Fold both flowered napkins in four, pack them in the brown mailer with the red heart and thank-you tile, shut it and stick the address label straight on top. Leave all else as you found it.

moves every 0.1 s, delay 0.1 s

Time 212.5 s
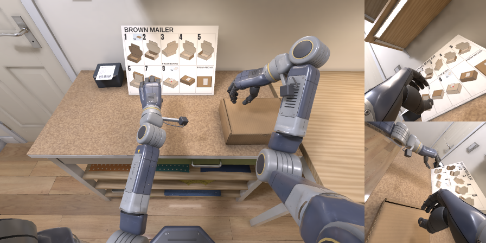C550 R554605358504599511407500538020t515529625i521564626m504564625r487565622l473567609e565608295 L477610379494557582504582443034t515477625i521429626m504429626r487428622l473426609e465630251 E500551

B501567500
B501565499
B501561499
B501557500
B501552500
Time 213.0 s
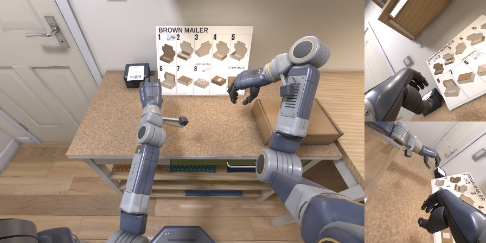C550 R554605358504599511407500538020t515529625i521564626m504564625r487565622l473567609e563608295 L478610379494557582504582443034t515477625i521429626m504429626r487428622l473426609e462630251 E500551

B501545500
B501538500
B501531500
B500524499
B500516500
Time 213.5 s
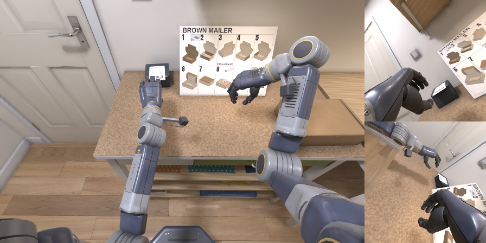C550 R554605358505599511407500538020t515529625i521564626m504564625r487565622l473567609e566608295 L478610379494557582504582443034t515477625i521429626m504429626r487428622l473426609e466630251 E500551

B500507500
hold
hold
hold
hold
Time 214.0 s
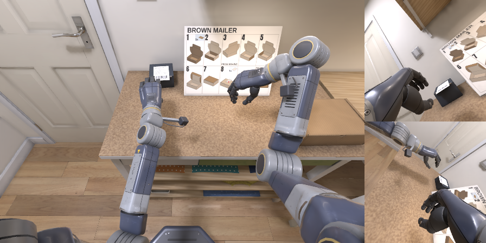C550 R554605358504599511407500538020t515529625i521564626m504564625r487565622l473567609e565608295 L478610379494557582504582443034t515477625i521429626m504429626r487428622l473426609e465630251 E500551

hold
L499505517
L501511535
L501514539
L502515534
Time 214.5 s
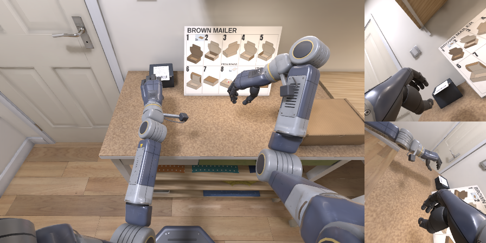C550 R554605358504599511407500538020t515529625i521564626m504564625r487565622l473567609e566608295 L478612385494557582504582443034t515477625i521429626m504429626r487428622l473426609e471628257 E500551

L502511523
L501504509500501499500
hold
hold
L499499499
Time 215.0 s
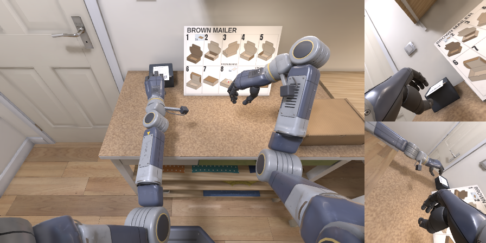C550 R554605358504599511407500538020t515529625i521564626m504564625r487565622l473567609e565608295 L479617398495557582504582443034t515477625i521429626m504429626r487428622l473426609e478623264 E500551

Le494502502
Le488504503
Le486505503
Le486505503
Le486504503
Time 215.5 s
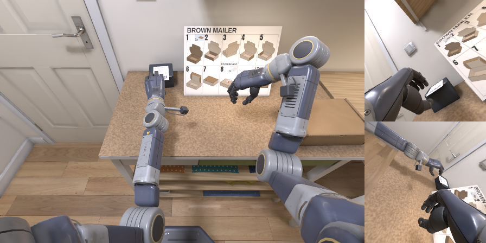C550 R554605358504599511407500538020t515529625i521564626m504564625r487565622l473567609e565608295 L479617398495558582504582443034t515477625i521429626m504429626r487428622l473426609e474625265 E500551

hold
Le495501502
hold
hold
hold
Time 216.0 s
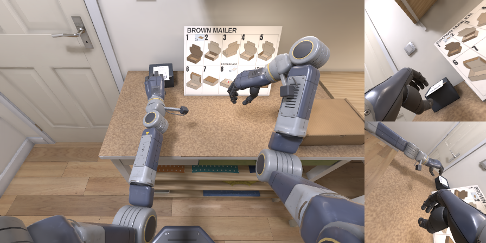C550 R554605358504599511407500538020t515529625i521564626m504564625r487565622l473567609e565608295 L479617398495557582504582443034t515477625i521429626m504429626r487428622l473426609e469626265 E500551

L499502510t500498500i500502500m500502500r500502500l500502500
L499506522500499500500
L499507527
L499506525t500496500i500505500m500504500r500504500l500503500
L498503519t500496499i500503499m500501499r500504500l500504500
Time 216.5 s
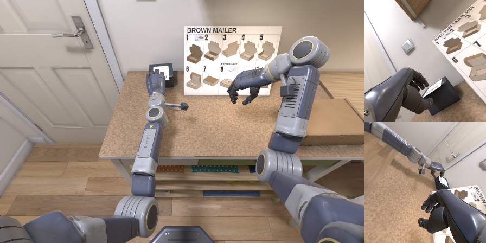C550 R554605358504599511407500538020t515529625i521564626m504564625r487565622l473567609e565608295 L479620406494558582505582443030t515476625i521431626m504431625r487430622l473428609e470623273 E500551

L498500513t500497500i500503500m500503500l500503500
L498498506t500496499i500502499l500502500
L499499501t500499500i500501500
Lt500497500i500502500
Li500503501m500504500r500505500l500504500
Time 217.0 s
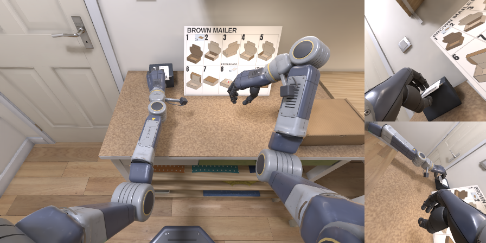C550 R554605358504599511407500538020t515529625i521564626m504564625r487565622l473567609e565608295 L479621413494558582505582443021t515471624i521435625m504434625r487434622l473432609e467621279 E500551

Lt500497500i500504500m500505500l500505500
Lt499496500i500505500m500506500r500506500l500505500
Li500506500m500506500r500506500l500506500
Lt500497500i500505500m500506500r500506500l500506500
Lt500496500i500506500m500506500r500506500l500506500
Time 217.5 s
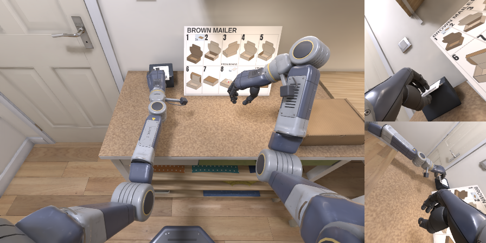C550 R554605358504599511407500538020t515529625i521564626m504564625r487565622l473567609e565608295 L479621413494557582505582443012t515467624i521440625m504440626r487440622l473437609e467621279 E500551

Lt500496500i500506500m500506500r500506500l500506500
Lt500496500i500506500m500505500l500505500
Lt500496500m500501499
Lt500496499i500503499m500502499r500505499l500506500
Lt501491497i500504498m500502498
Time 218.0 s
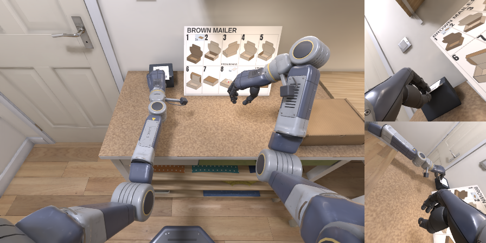C550 R554605358504599511407500538020t515529625i521564626m504564625r487565622l473567609e565608295 L479621413494557582505582443002t515464625i521447626m504447626r487448622l473446610e467621279 E500551

Lt501488495i500506497m500503498
Li500504498
Lt501486495i499505498m500504499
L499499498m500503500
L499491498
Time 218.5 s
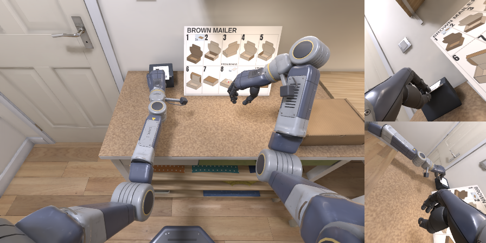C550 R554605358504599511407500538020t515529625i521564626m504564625r487565622l473567609e565608295 L479621413494557582505582443000t515463624i521450625m504448625r487451622l473451610e467620279 E500551

L499481498e520493500
L500473497
L500469496e524489501
L499467495e505496503
L499468493500500501500e487503504
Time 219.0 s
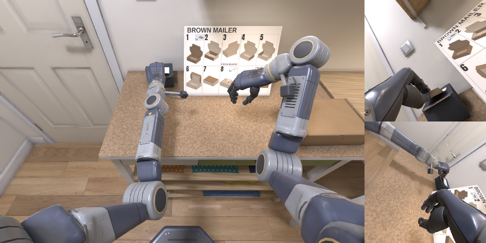C550 R554605358504599511407500538020t515529625i521564626m504564625r487565622l473567609e565608295 L479610412494557582505582443000t514461624i520451625m504449626r487452621l473451610e477617279 E500551

L501470491500501501500
L507471484500503501500
L516472473500503501500m501504498
L523478465500503501500
L528486462500503501500
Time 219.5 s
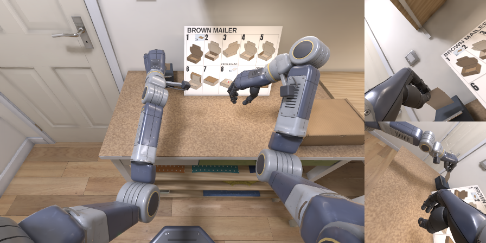C551 R554605358504599511407500538020t515529625i521564626m504564625r487565622l473567609e565608295 L482594404496557582502582443000t514461624i520451625m504449626r487453621l473451610e471620278 E500551

L529492461500503501500
L529494461500502501500
L529494461500502501500
L529494461500503501500
L529494461500503501500
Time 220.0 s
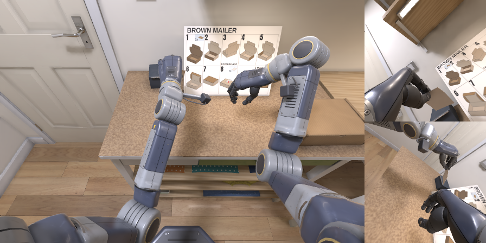C550 R554605358504599511407500538020t515529625i521564626m504564625r487565622l473567609e565608295 L497589385498557582497582443000t514461624i520451625m504449626r487453621l473451610e471625266 E500551

L529494461500503501500
L529493461500503501500
L529494461499502501500
L523495469499502500500t502489497
L510497485500501500500
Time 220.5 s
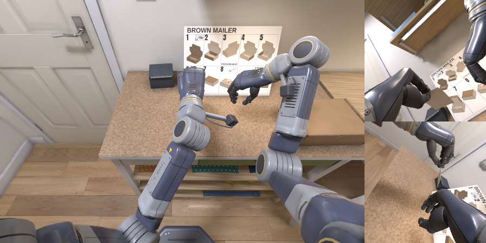C550 R554605358504599511407500538020t515529625i521564626m504564625r487565622l473567609e565608295 L513586363502557582493582443000t514461624i520451625m504449626r487453621l473451610e471627258 E500551

hold
hold
hold
hold
B500499500
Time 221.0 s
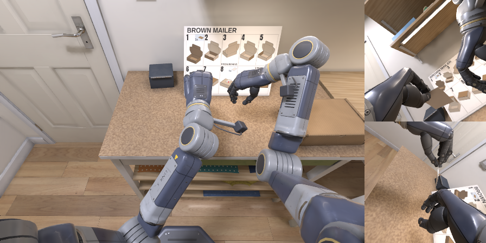C550 R554605358504599511407500538020t515529625i521564626m504564625r487565622l473567609e565608295 L517585358503557582492582443000t515461624i520451625m504449626r487453621l473451610e471628257 E500551

B500496500
B500489500
B499481500
B499473501
B498467501
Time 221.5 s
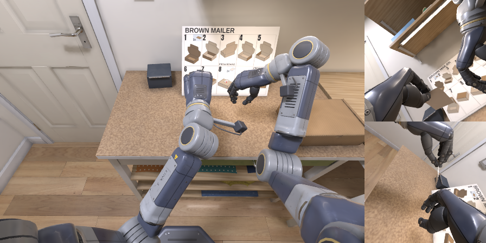C550 R555605358505599511407500538020t515529625i521564626m504564625r487565622l473567609e567608295 L517585358503557582492582443000t515461624i520451625m504449626r487453621l473451610e472628257 E500551

B498460501
B498454501
B498449502
B498445502
B498440502
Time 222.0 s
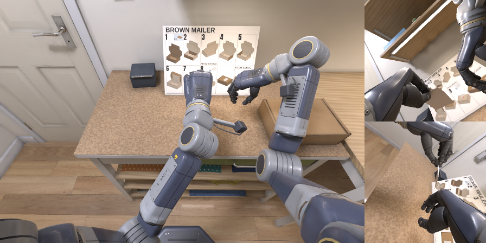C550 R554605358505599511407500538020t515529625i521564626m504564625r487565622l473567609e569608295 L517585358503557582492582443000t515461624i520451625m504449626r487453621l473451610e475628257 E500551

B498437501
B497435501
B497433502
B498432502
Lt503488496i500503499 B498433502
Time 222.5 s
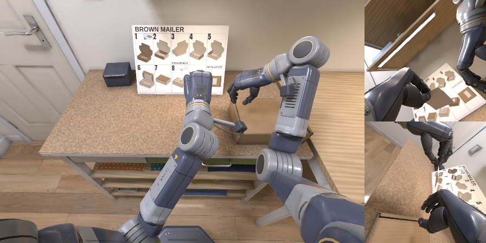C550 R554605358504599511407500538020t515529625i521564626m504564625r487565622l473567609e569608295 L517585358503557582492582443000t515461624i520451625m504449626r487453621l473451610e475628257 E500551

B497435502
B497437502
B498439502
B498443501
B498448501
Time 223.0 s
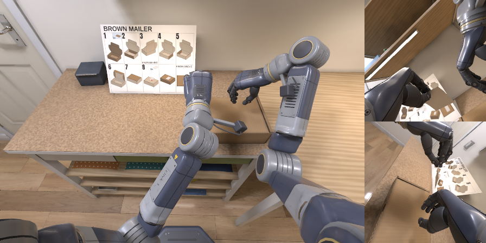C550 R554605358504599511407500538020t515529625i521564626m504564625r487565622l473567609e568608295 L517585358503557582492582443000t515461624i521450625m505449626r487453621l473451610e474628257 E500551

B498453501
B498459502
B498466501
B499472501
B500479500
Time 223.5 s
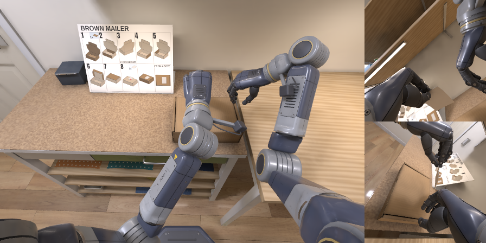C550 R554605358504599511407499538020t515529625i521564626m504564625r487565622l473567609e564608295 L516585358502557582492582443000t515460624i521450625m505449626r487453621l473451610e470628257 E500551

B500487500
hold
hold
hold
hold
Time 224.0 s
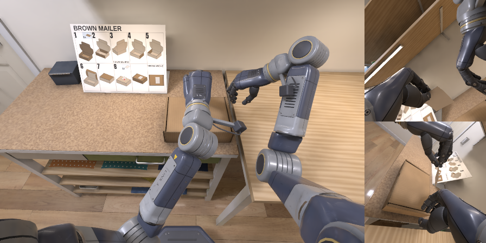C550 R554605358504599511407500538020t515529625i521564626m504564625r487565622l473567609e565608295 L516585358503557582492582443000t515460624i521450625m505449626r487453621l473451610e470628257 E500551

hold
R491501500e501501499 L504520497500498497500
R479502501e501502498 L505539495500496495500
R475503501 L502539496
R475503502 L500528498
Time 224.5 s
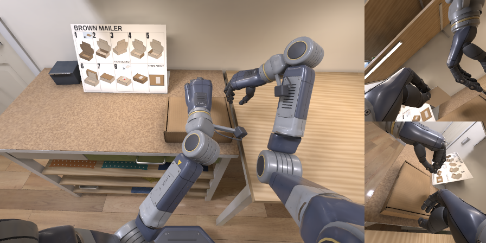C550 R550606359504599511407500538020t515529625i521564626m504564625r487565622l473567609e565609295 L518594357502558582497582443000t515460624i521450626m505449626r487453621l473451610e467629254 E500551

R475504502 L499519498500500499500
R476504501 L500514497
R477503501 L500511493497500500500t500489496i499507497m500504498r500501500
R477503501 L500511489494500500500
R477503502 L499513487491500500500
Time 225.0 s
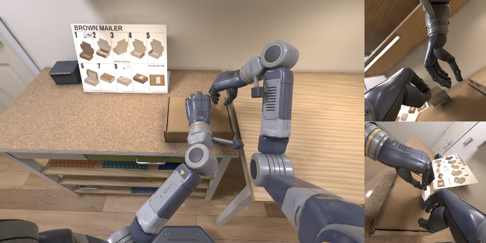C550 R538608360505599511407500538020t515529625i521564626m504564625r487565622l473567609e560610294 L518604356503558582498582442000t516461624i521450626m505449625r487453621l473451610e463631251 E500551

R476503502500499500500 L499515488489500500500t501488496i500505498
R476503502 L499516491489500500500
R477503502 L500516493489500500500
R477503501 L500514495489500500500
R479505501 L499511497491500500500
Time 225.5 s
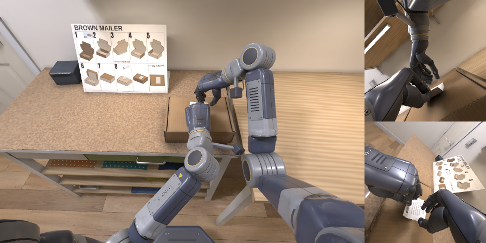C550 R524610362504599511407500537020t515529625i521564626m504564625r487565622l473567609e556610295 L518614350502573568498568427000t515462624i521452625m504450625r487453621l473451610e462631250 E500551

R487513500 L499507499495500500500
R495522500 Li500504499m500503499r501502499
R499522500
R501516500
R501508499
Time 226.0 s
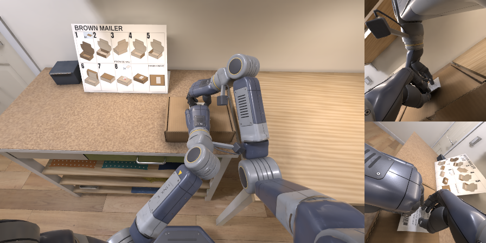C550 R518619363504599511407500537020t515529625i521564626m504564625r487565622l473567609e554613292 L518617349502578562497562422000t515462625i521451625m504450625r487452622l473451610e463631251 E500551

hold
Ri500501500
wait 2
Rt501499500 L500499500t501493498i500502499m500501499r500502499
Ri500501501 L500498500t501500500i500499500m500501500r500501500
L500497499t500502500i500498501m500498500r500498500l500498500
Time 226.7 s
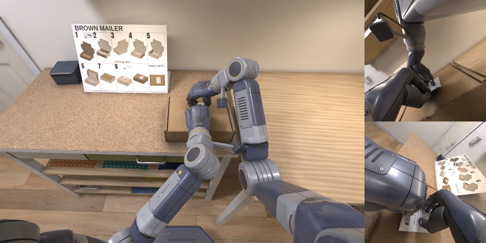C550 R518619364504599512407499537019t515530624i521564625m504564625r487565622l473567609e554614292 L518617349502579562497562422000t515462625i521451625m504450625r487452622l473451610e464631251 E500551

L500497497t500500499i500499500m500499500r500499500l500499500
L500496494t499500500i500497501m500498500r500498500l500498500
L501496491500500500500t499502500i500496501m500497500r500497500l500497500
Ri499503501 L501496488t499511499i501483500m500487500r500483501l499483501
L501495487t500512499i500480500r500486500l500485500
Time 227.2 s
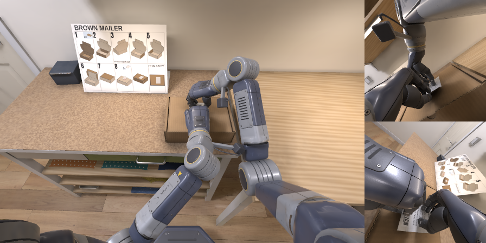C550 R518619363503599512407499537020t516529624i521563625m504564625r487565622l473567609e554614291 L518617348502579561498562421000t515465625i521451625m504449625r487450622l473450610e463631251 E500551

Rt498500500 L500496491t500512499i500485500l500489500
Ri500505501 Lt499509499i500496499l500496499
Rt497500500
hold
Rt496500500i500506501 Lt500498500i500501500
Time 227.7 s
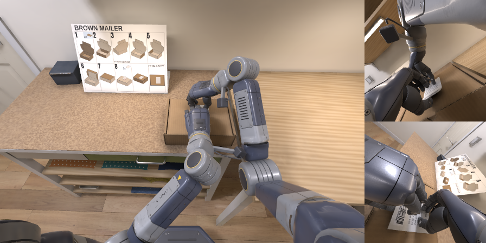C550 R518619363504599511407499537019t517529624i521562625m504564625r487565622l473567609e554614292 L518616345502579562498562421027t515477623i521435625m504436625r487436622l472434609e462631250 E500551

Lt500493501
L500500501t501492501
Ri501506502 L499500502t500495501
hold
Ri501507502
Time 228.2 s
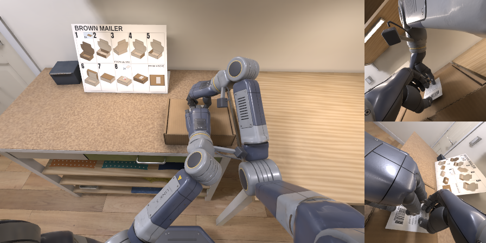C550 R518619363504599512407499537019t515530624i521563625m504564625r487565622l473567609e554614292 L518616345502579562497562421022t515473625i521436625m504436625r487436622l472433609e462631250 E500551

Lt500497499
Rt499499500 Lt500496499
R500504499 L499499496
R501502499499501499500t500499500i500508502 L499498489t500495499
R501498498500502499500 L499495479t500498500
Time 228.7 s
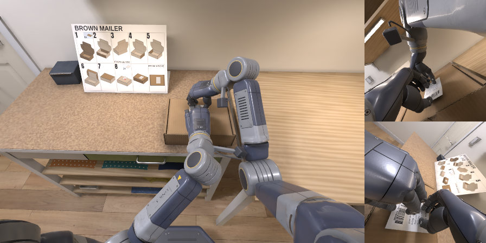C550 R518619364504599512407499537019t513529624i521563625m504564625r487565622l473567609e554614292 L518616345502579561498562421020t515471624i521436625m504436625r487436622l472433609e462631250 E500551

R501493496t501500500 L497490471t500501500
R500491486t501500500 L486483474499502501500t500507500i500495500m500495500r500495500l500495500
R499491472i500496499 L470478486496506501500
R498495466i500494499 L457479498494508501500
R498500470 L453482504494509501500
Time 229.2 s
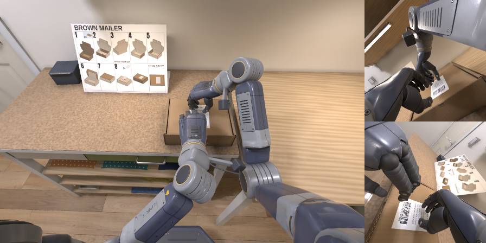C550 R519616357504599512408500539023t514529624i521570627m504564625r487565622l473567609e553616289 L511609333504580559494559420027t515474624i521432625m504433625r487432622l472430609e456632247 E500551

R499505478i500497499 L452486508494510501500m500499500
R500507486499500500500 L452490511494510501500
R500508493 L453493511494509501500
R500507497 L453493511495509501500
R500505499 L453493512495510502500e520493531
